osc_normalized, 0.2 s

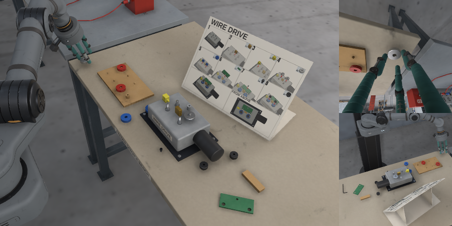R 510 616 42, 33 18 -93, -82 53 -19, 47. Base. Camera 161 -584 877, 39 60 -70, 84 -54 2

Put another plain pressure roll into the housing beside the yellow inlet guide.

[0.065, -0.201, 0.124, -0.004, 0.037, -0.163, 0.42, 0.000, 0.000, 0.000]
